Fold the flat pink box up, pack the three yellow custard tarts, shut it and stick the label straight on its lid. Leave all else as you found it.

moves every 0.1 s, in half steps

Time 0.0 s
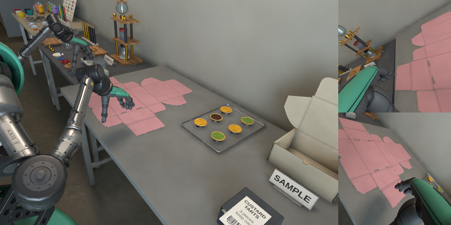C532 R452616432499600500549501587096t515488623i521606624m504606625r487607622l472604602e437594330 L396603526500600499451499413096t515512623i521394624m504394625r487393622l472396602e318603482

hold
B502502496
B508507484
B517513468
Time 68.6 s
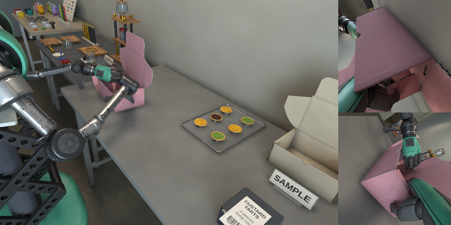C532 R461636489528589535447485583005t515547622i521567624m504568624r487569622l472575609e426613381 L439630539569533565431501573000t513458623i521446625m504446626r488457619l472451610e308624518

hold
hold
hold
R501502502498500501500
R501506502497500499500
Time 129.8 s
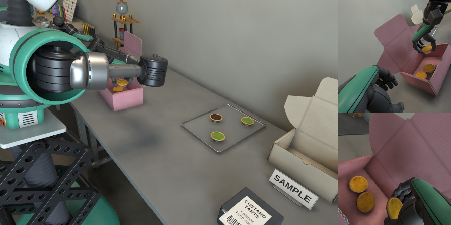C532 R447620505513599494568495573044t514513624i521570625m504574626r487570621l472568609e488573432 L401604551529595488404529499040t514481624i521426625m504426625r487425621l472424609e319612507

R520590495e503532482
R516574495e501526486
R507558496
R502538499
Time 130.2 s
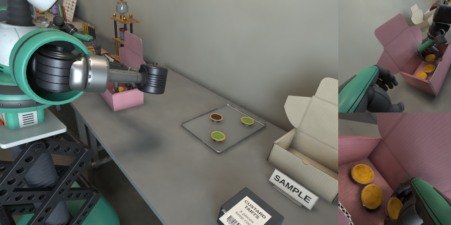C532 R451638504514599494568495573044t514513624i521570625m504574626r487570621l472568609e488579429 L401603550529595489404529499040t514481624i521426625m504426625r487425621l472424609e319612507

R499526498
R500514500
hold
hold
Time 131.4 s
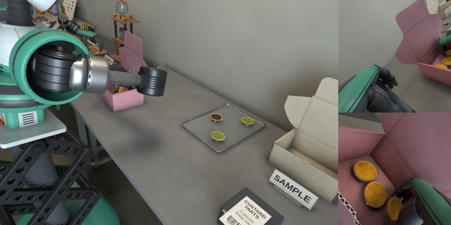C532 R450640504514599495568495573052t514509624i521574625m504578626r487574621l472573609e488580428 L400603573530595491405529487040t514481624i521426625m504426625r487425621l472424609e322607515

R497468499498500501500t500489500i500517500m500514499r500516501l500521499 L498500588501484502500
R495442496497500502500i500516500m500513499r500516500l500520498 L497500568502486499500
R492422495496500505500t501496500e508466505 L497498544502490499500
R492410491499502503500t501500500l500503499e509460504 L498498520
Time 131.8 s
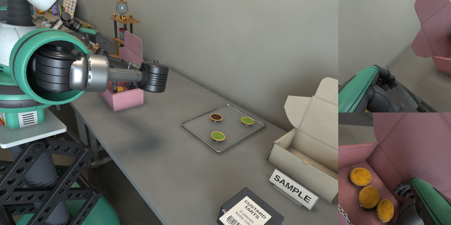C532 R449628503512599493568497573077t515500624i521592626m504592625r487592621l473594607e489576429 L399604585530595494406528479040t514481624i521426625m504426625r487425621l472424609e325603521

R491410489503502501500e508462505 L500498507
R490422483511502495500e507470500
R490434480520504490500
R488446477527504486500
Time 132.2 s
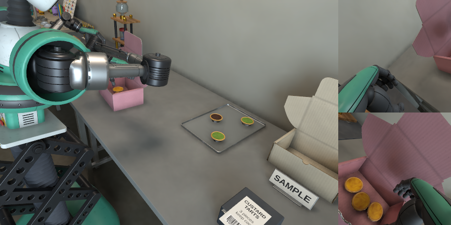C532 R448613500516599503569487571076t515501624i521592626m504592625r487593621l472594607e491570429 L400604586530595494406528479040t514481624i521426625m504426625r487425621l472424609e325603522

R487450475529504487500
R487456475529506487500
R490460476527506486500
R491470482521504489500
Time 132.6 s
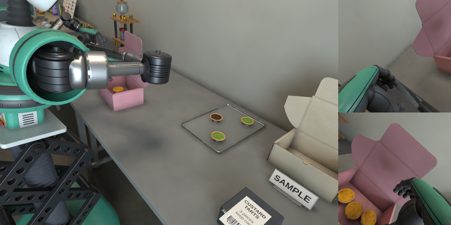C532 R446604496526594521569467564076t515501624i521592626m504592625r487593621l472594607e491568428 L399603585530595494406529479040t514481624i521426625m504426625r487425621l472424609e325603522

R495478489515502493500
R497490495
hold
hold
hold
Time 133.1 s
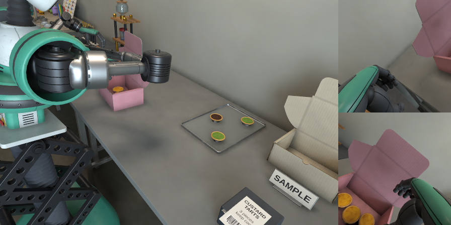C532 R445602495527593525569463562076t515501624i521592626m504592625r487593621l472594607e491567429 L400604585530595494406529479040t514481624i521426625m504426625r487425621l472424609e325603522

B499500500
B493500495
B480501487
B465503478
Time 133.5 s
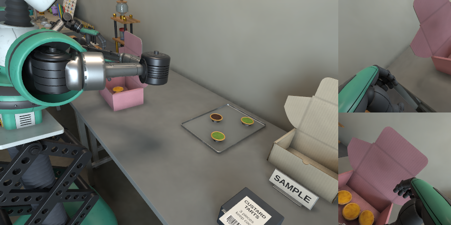C532 R444603492527593524570464561076t515501624i521592626m504592625r487593621l472594607e489567425 L401605583530595493406528481040t514481624i521426625m504426625r487425621l472424609e325603520

B452505470
B442506464
B437506461
B436506460
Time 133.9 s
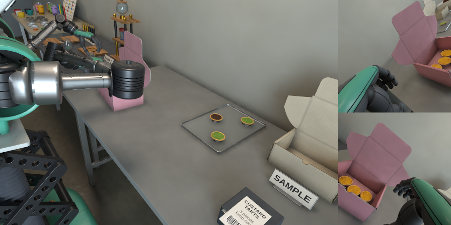C532 R431602469530593522576463553076t515501624i521592626m504592625r487593621l472594607e472567401 L397603564529595491405529491040t514481624i521426625m504426625r487425621l472424609e317603511

B439506461
B445505465
B455504471
B468503479
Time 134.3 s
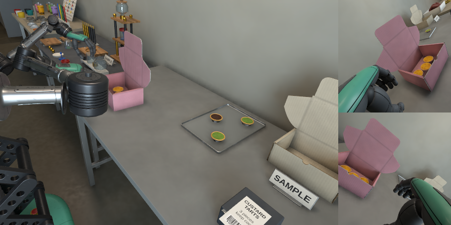C532 R419602450532593519581462546076t515501624i521592626m504592625r487593621l472594607e452567377 L394603548529595488404529500040t514481624i521426625m504426625r487425621l472424609e309603503

B482502489
hold
hold
hold
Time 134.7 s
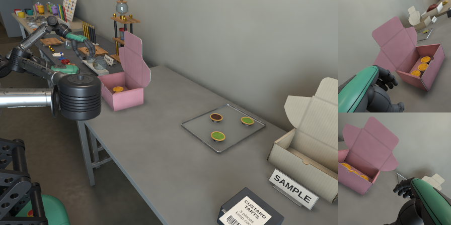C532 R418602449532593518581463545076t515501624i521592626m504592625r487593621l472594607e448567373 L394604547528595488404528501040t514481624i521426625m504426625r487425621l472424609e307603501

hold
hold
hold
hold
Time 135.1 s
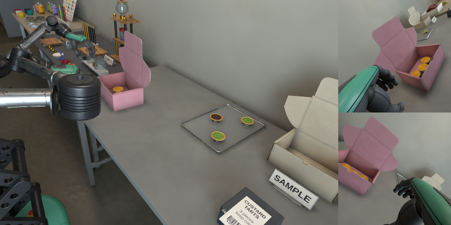C532 R418602449532593519581463545076t515501624i521592626m504592625r487593621l472594607e448567373 L394603547528595488404529501040t514481624i521426625m504426625r487425621l472424609e307603501

hold
hold
hold
R507496515502498499500 L501500497502502499500t501496500i500504500m500503500r500503500l500504500
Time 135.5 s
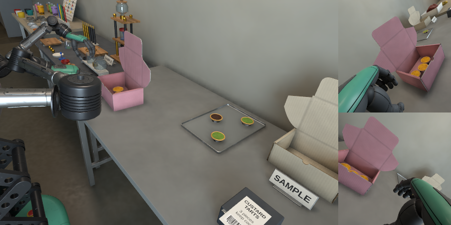C532 R418602449532593519581463545076t515501624i521592626m504592625r487593621l472594607e448567373 L394604547528595488404528501040t514481624i521426625m504426625r487425621l472424609e307603501

R517492532502496496500 L505502497503506498500t501495500i500502500m500501500r500504500
R533486557505494492500 L516506492508518498500t501489498i500505499m500502499l500503500
R544482579507492489500e498480515 L528510488515532498500t500499500i500501500m500501500
R552480592509490488500e495478519 L538516481523544495500t500494499i500505499m500502500
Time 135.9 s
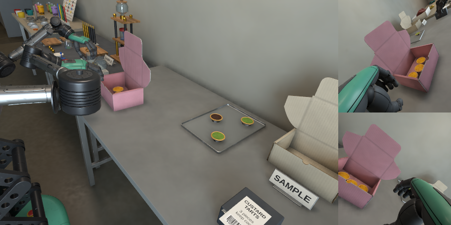C532 R425599462537590523577457548076t515501624i521592626m504592625r487593621l472594607e447565375 L398605545528596491406529518029t515473624i521430625m504428625r487429621l472427609e310602502

R555478598509490488500e493482523 L545520477528554492500t499504501i500499501
R555478598510490487500e490486525 L548520475530558491500i500499500
R555478598510490487500e489488528 L550522474531560493500
R555476598510488487500e487490529 L550522474530558491500t500502500
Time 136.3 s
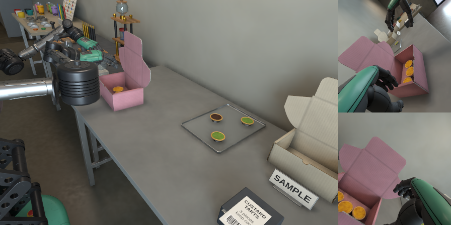C532 R436595482542585531569448550076t515501624i521592626m504592625r487593621l472594607e445561381 L407610540531595499423526559031t515476624i521430625m504429625r487429621l472427609e319600504

R555478598510488487500e485494533 L552524473526554493500
R552472592514492484500e481492538 L557526470520540495500
R546462582516496481500 L556532468514526496500
R532438560523504472500 L543540474508514498500
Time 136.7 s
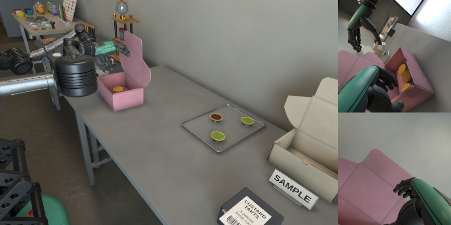C532 R447589500550577540560436548076t515501624i521592626m504592625r487593621l472594607e441560388 L419616535535594502442519579032t515477624i521430625m504429625r487429621l472427609e330599505

R521420539526510463500 L526544484
R518416526529514459500e476480534 L507548493
R524426523530516461500e474482535 L496546500
R538454528525512468500 L493536504
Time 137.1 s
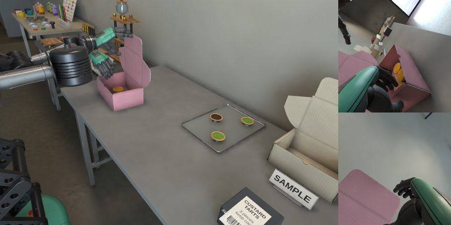C532 R452572506572552547543414528076t515501624i521592626m504592625r487593621l472594607e437556395 L420625534535594503443519580032t515477624i521430625m504429625r487429621l472427609e331601502

R552486531518506475500 L495524503
R557508531509502485500e486538516 L498512501
R549518526506500491500e487546510
R535518519e490540506
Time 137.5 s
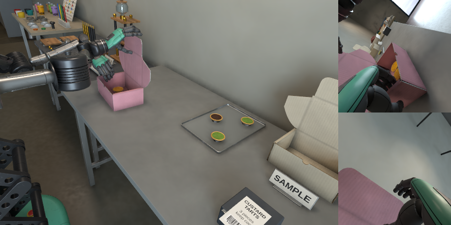C532 R463573512577541548535409522076t515501624i521592626m504592625r487593621l472594607e433562399 L420628534535594503443519580032t515477624i521430625m504429625r487429621l472427609e330602502

R522512512e491524505
R509506506e497514502
hold
hold
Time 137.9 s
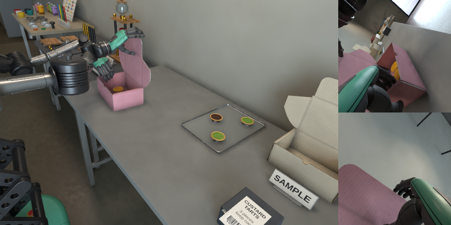C532 R464574514577541549535409522076t515501624i521592626m504592625r487593621l472594607e432566400 L420628534535594503443519580032t515477624i521430625m504429625r487429621l472427609e330602502

R501498497
hold
hold
R500502500 Lt500497500i500502500m500502500r500502501l500503500
R500506500e497512499 Lt500495500i500504500m500504500r500504501l500505500
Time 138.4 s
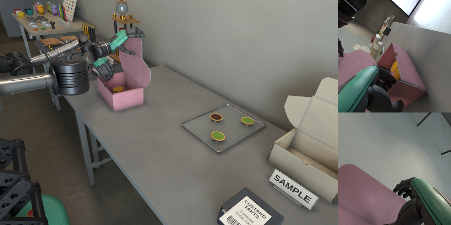C532 R464574513577541549535409522076t515501624i521592626m504592625r487593621l472594607e432566400 L420628534535594503443519580031t515476624i521430625m504430625r487430621l472428609e330602502

R499508498501500497500e497520499 Lm500504500r500505500l500505500
R499506498e497520499 Lt500496500i500504500m500504500r500506500l500505500
R499506498e499518498 Lt500496500i500504500m500504500r500506500l500505500
R500506500e497516499 Lt500496500i500504500m500504500r500505500l500505500
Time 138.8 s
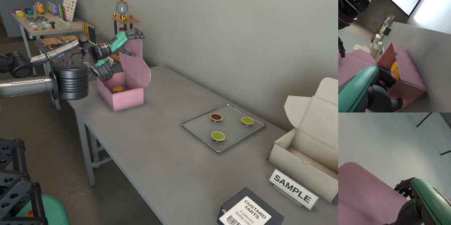C532 R464575513578540549534408521076t515501624i521592626m504592625r487593621l472594607e432569400 L420628534535594503443519580020t515470624i521435625m504435625r487437622l472435609e330602502

R499508498e497518499 Lt500496500i500504500m500504500r500506500l500505500
R499506498502500499500e497516499 Lt500496500i500504500m500504500r500501500l500505500
R496506498502500496500e497514499 Lt500496500i500504500m500504500l500505500
R495508496503500493500 Lt500496500i500504500m500504500r500499499l500505500
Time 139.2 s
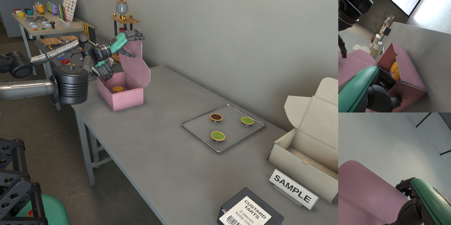C532 R464577513578539549533408521077t515501624i521592626m504592625r487593621l472594607e431573399 L420628534535594503443519580011t515466624i521440625m504440625r487439622l472441609e331602502

R489512493505500490500 Lt500501500i500504500m500504500l500505500
R483514487507500489500e498524497 Li500505500m499500500l501500500
R476516484509500488500i500498500e498534492 Li500505500m500499500
R472518482509500488500e498534492 L500500500t500495499i500502499m500502499l501501500
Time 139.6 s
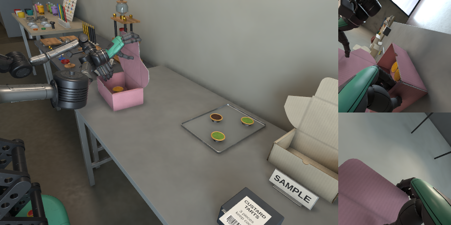C532 R461578511580530551526405516079t515501624i521597625m504592625r487593621l472594607e431577398 L420627534535594503443519580009t515467624i521444626m504441625r487439621l472443609e331602502

R470522481509500488500i500494500e495534491 Lt501485496i500506497m500505498r500501500l500501500
R469526479507500489500i500492501e494538490 Lt503477491i499511495m500507497r500502499
R469536479505502490500i500490501e491540489 Lt503475490i499513494m501507497r500503499l501502499
R471544480i500489502r501498501e491542489 Li499513494m501508497l501503499
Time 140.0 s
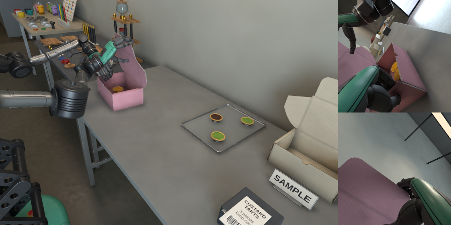C532 R454581507583520553517402510081t515501624i521600623m504593625r487595621l472594607e430583396 L420627534535594503443519580005t515463624i520445625m504442625r487439621l472443609e330602502

R473550483i500486503r501497501e489544486
R479556485494500506500i499483503r501495501e491540485 Li500513495
R479556485492500510500i499482503r501495501
R477550486490500513500i499487502r500497500 L501500502500500500500
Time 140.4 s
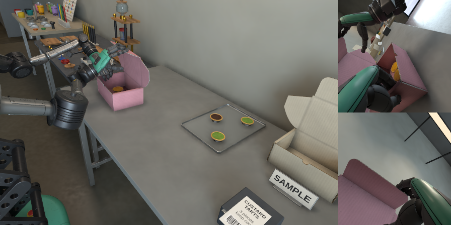C532 R448590503582522552519402512076t515501624i521590625m504593625r488592622l472594607e429591393 L420627534535594503443519580005t515464624i521445625m504443625r487440621l473444609e330602502

R481552488488500519500r500500499
R489554493484500524500
R500558500483500527500i500492500r500501500
R508558505483500527500
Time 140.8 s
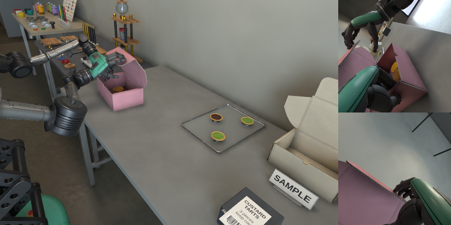C532 R445600501578538550532407520076t515501624i521591626m504593625r488592621l472594607e427595391 L420627534535594503444518580005t515464624i522445625m504443625r487440621l473444609e331602502

R510546505486500523500i500493500e497504499
R507528503488500519500
R496488498i501496500
R488452491497500502500i501497500
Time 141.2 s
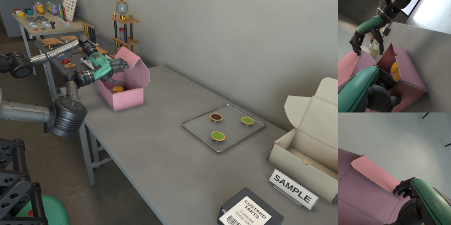C532 R446605502573550547543414527074t515501624i521587626m504593625r488593622l472594607e427595391 L420627534535594503444519580005t515464624i522445625m504443625r487440621l473444609e331602502

R489424493501500497500i501499500
R496416498502500496500i500501500e517472504
R503430501504500495500i500503500e513472506
R504452502502500496500i500504500e510478505
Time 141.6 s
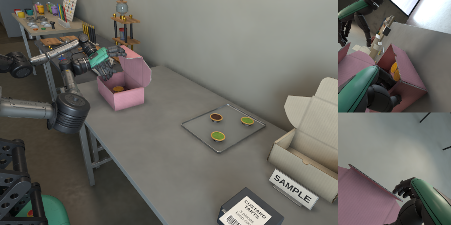C532 R444592501574549547541413526074t515501624i521587626m504593625r488593622l472594607e430591391 L420627534535594503443519580005t515463624i522445625m504443625r487440621l473444609e331602502

R504476502i500504499
hold
Ri499502499
Ri499501500
